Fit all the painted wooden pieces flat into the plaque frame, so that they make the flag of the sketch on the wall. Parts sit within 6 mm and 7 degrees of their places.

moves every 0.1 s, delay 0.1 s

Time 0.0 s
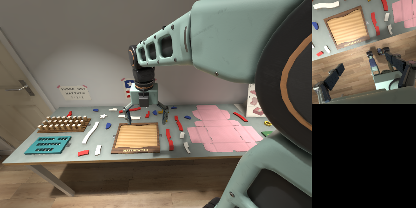C537 R488590334499600500600501501138e529502259

hold
R502500502
R505500506500499500460
R514504517500498500460
R524509530500497500460
R531518540500496500460
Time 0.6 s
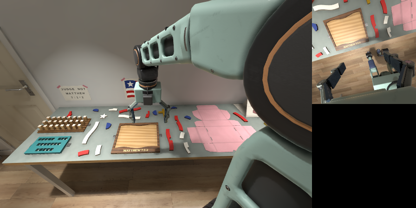C537 R493591339499600500600501503125e529502261

R535527544500496500460
R537538546500496499460
R538549548501495499460
R538557548501495500460
R538562547501495500460
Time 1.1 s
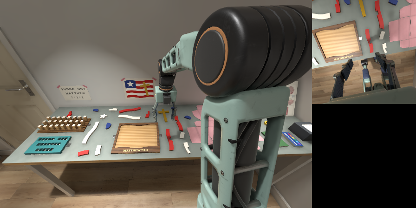C537 R512611364499600499599501512077e525507282

R538562547501495500472
R538559547501495500500
R537553547502495499500
R536546547502495499500
R533538543502496500500
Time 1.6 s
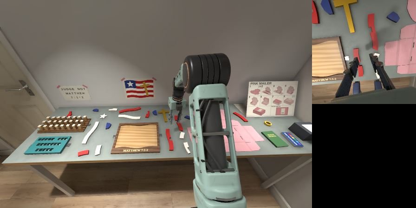C537 R532642390500600498598501521042e528526313

R530533539502497500500
R521523528502497500500
R513516518
R506508509
R501504503
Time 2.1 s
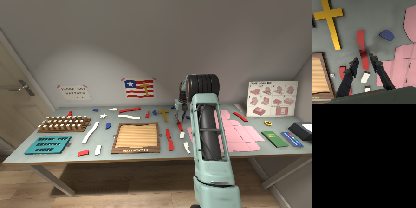C537 R544655406499600499597501526042e536545329

R499501501
hold
hold
hold
hold
R498506501
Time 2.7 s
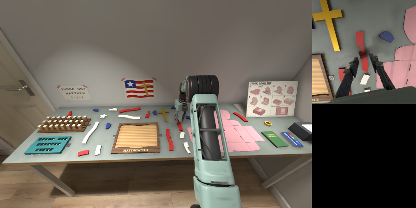C537 R544656406500600500597500526042e536545329

R497512502
R497514502499500500500
R499511501
R500507501
R500503500
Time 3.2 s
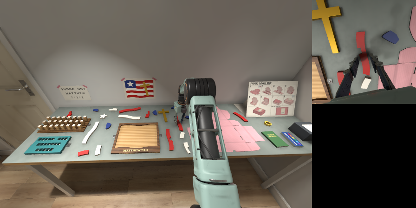C537 R543661407500600499597500525042e535549331

hold
hold
hold
R500500500500500500474
hold
hold
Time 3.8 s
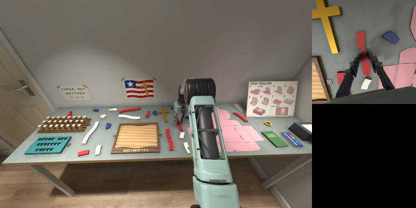C537 R543662407500600500597500525035e535549331

hold
hold
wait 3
R500496500
R499491499
R493481495500504499500
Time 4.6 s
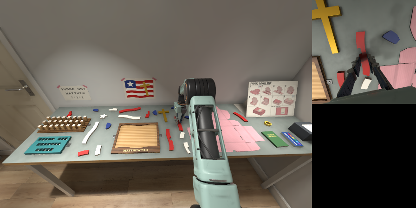C537 R543661407500600500597500525026e535549331

R485472489500511499500
R471472478500520500500
R459481469500528500500
R452490464500533500500
R449496462499535500500
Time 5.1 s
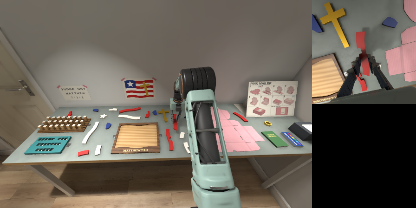C537 R531650398500600501600500497026e526536322

R449499461499537500500
R449500461500537500500
R449499462500536500500
R449499462500535500500
R452500464500534500500
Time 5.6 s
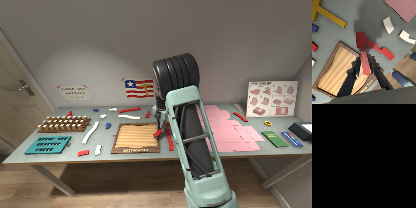C537 R504649376500600500576500435026e508525307

R455501466500532500500
R462503472500527500500
R470507478500521500500
R479511484500515501500
R487514490499509501500
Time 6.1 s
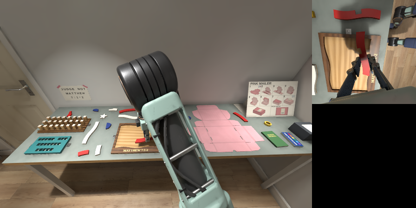C537 R481650359501600500531500405026e494523295

R494511495499505500500
R497506499500502500500
hold
R501501500
hold
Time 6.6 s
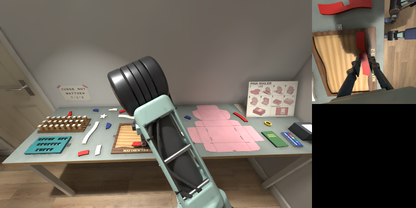C537 R478655356500600500522500402026e491525295

R500500500
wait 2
R499501500
R498503501500500501500
R498505501
R498505501
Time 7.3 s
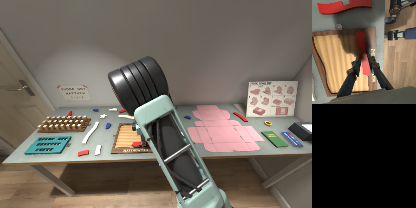C537 R477656356500600500522500403026e491525295

R498505500
R499505500
R500506500
R501506500
R501505499
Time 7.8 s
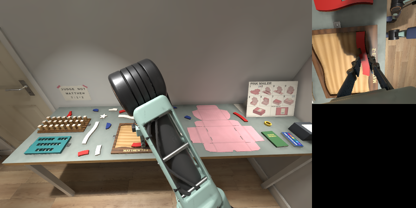C537 R477659357499600500522500403026e490527297

R502503498
R502502497
R502501498
R500501499
hold
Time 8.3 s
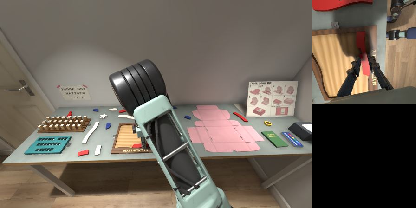C537 R478660356499600500522500403026e490527297

R500501499
hold
R500501499500500500500
hold
R500501499500500500510
R500501499500500500507
hold
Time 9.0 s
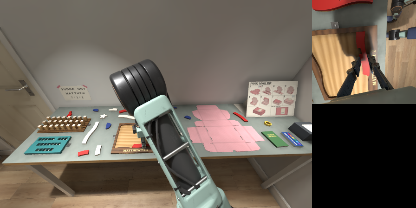C537 R477661356499600500522500403028e490527298

hold
hold
hold
R501497501
R505492502500498500509
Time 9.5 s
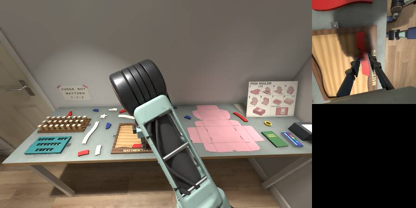C537 R477661356499600500522500403033e490527297

R517483506500493500500
R532478510499487500500
R547483515499480500500e527490506
R559491518500475500500
R565496520500473500500
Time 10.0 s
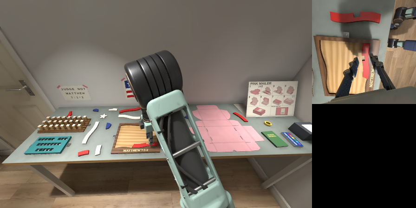C537 R490653360499600500541500409042e499522298

R564498520500473499500
R565500520500472499500
R563501519499472499500
R560501518500474500500
R553503516500477500500
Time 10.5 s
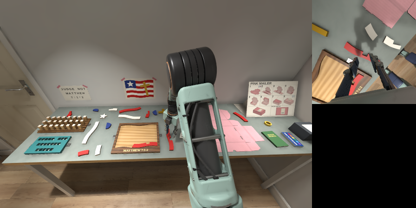C537 R526652371500600499581500441042e519523308

R539507512500483499500
R525510508500489499500
R513509504501494500500
R504505501
hold
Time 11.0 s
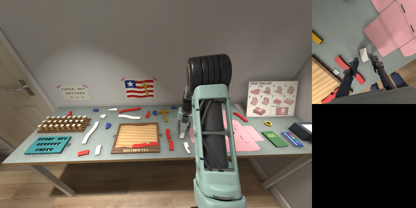C537 R545655377500600500594500466042e531527314

hold
R500500500
hold
hold
R500506501
R501512502
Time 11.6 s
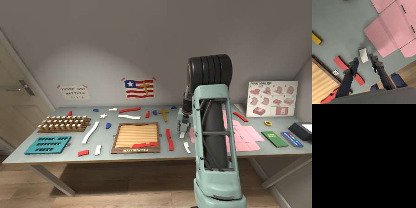C537 R545656377500600500594500466042e531527314

R501514501
R500512501500501500500
R500507500
R500503500
hold
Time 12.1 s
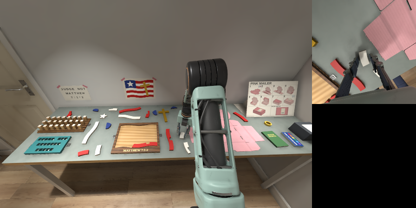C537 R545662378500600500594500465042e531530318

hold
R500500500500500500475
hold
hold
hold
hold
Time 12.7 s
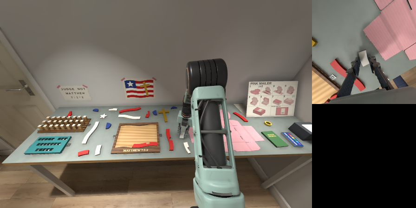C537 R545662378500600500594500465027e531530318

hold
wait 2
R500496500
R498491500
R492481499500505500500
R482475497500512499500
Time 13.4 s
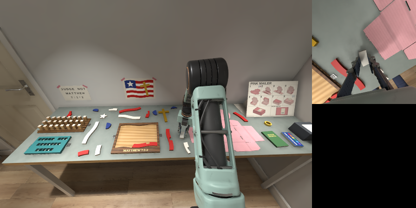C537 R545660378500600500594500465027e531529317

R465477492500523499500
R450485489500533500500
R441492488500539500500
R439498487500541500500
R441500487500540500500
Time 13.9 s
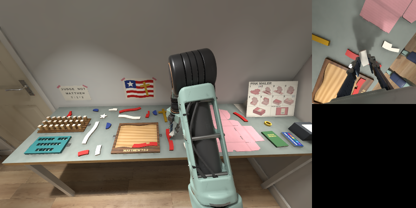C537 R524650373500600500566500425027e516523308

R445501488500538500500
R454503491500532500500
R464505493501525500500
R475510495501517501500
R485513496500510501500
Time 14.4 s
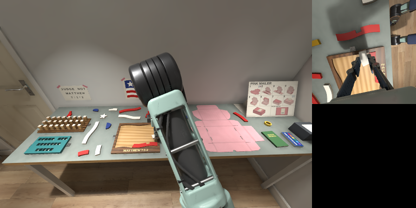C537 R496651367501600500508500400027e498525301

R492511498500505501500
R497506500500502500500
hold
hold
R500500500
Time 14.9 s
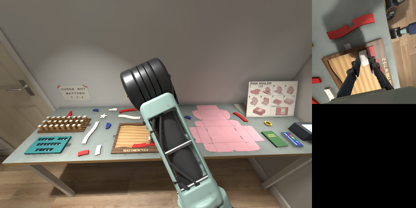C537 R492656366500600500498500400027e494527301

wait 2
R500501500
R500502500
R500504500
R500505500
R500506500
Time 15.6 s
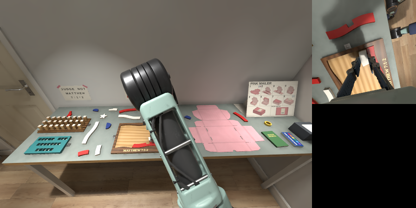C537 R492657366500600500498500400027e494528302

R501506500
R502504498
R502501496
R501500497
R500501500
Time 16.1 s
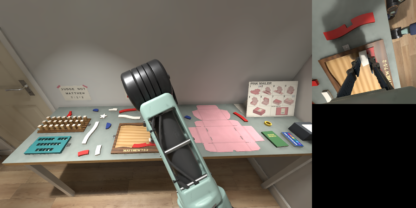C537 R492659365500600500498500400027e494528303

hold
hold
hold
R500500500500500500510
R500500500500500500504
hold
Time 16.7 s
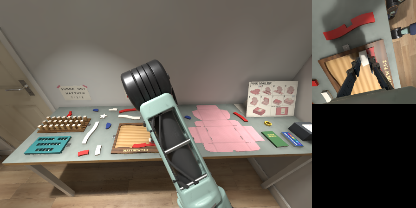C537 R492659365500600500498500400028e494528303

hold
hold
hold
hold
R500493500
R500486500
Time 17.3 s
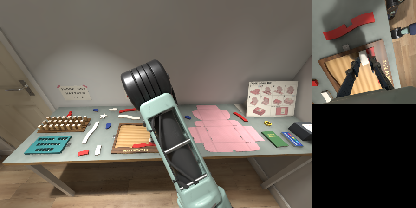C537 R492659365500600500498500400031e494528303

R500482500
R500484500
R500491500
hold
R500500500
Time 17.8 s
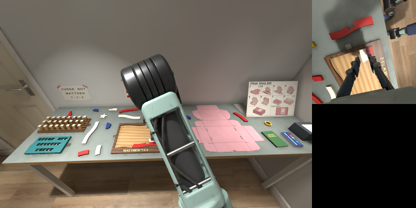C537 R493652365500600500498500400031e496525299

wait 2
B506497500
B516490500
B527483500
B537478500
B545473500
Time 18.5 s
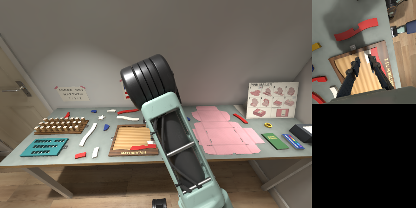C537 R493652365500600500498500400031e496525299

B551469500
B553468500
B554467500
B552469500
B548471500
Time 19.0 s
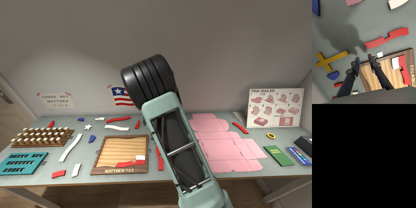C537 R493652365500600500498500400031e496525299

B541475500
B532480500
B523486500
B512493500
hold
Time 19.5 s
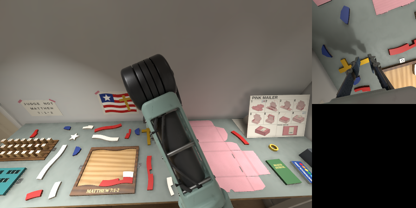C537 R492652365500600500498500400031e495525299

hold
hold
hold
hold
R506498500500498500512
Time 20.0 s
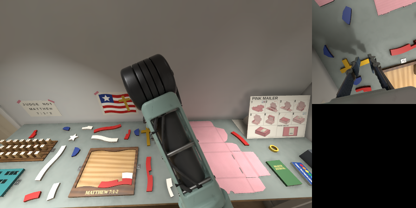C537 R493652365500600500498500400031e495525299

R514495500500495500500
R532493501500489500500
R548492502499482500500
R561494502499478500500
R566497502499476500500
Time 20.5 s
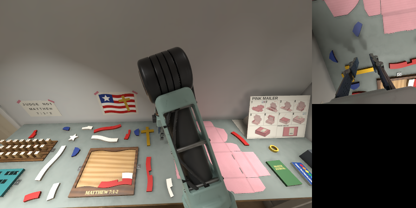C537 R509649366500600500519500402043e503522300

R569499502500475500500
R570500502500475500500
R567500502499475500500
R567500502499475500500
R569501503500475500500
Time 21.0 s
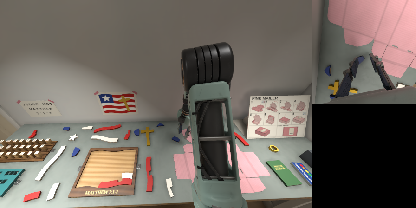C537 R546649368500600500561500421043e524520306

R568501502500475500500
R568500502500475500500
R568500502500475500500
R568501502500475499500
R568501503500475499500
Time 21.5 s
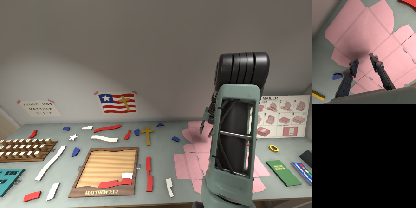C537 R584649369499600500590501457043e547524310

R569500503500475500500e539519505
R568500502500476500500
R567501502501476500500
R567501502501475500500
R565504502500476499500
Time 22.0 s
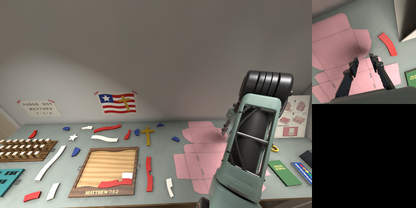C537 R621649371499600500600501503043e569536313

R559509503500479499500
R544514502501484499500
R530515502501489499500
R516511502501494499500
R506507501
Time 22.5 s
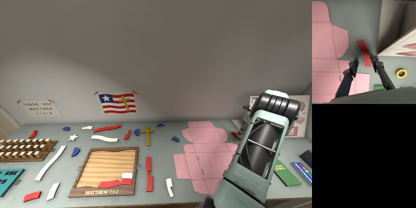C537 R646655372499600500594501534043e588555314

hold
R500501500
R500500501500500500500
hold
hold
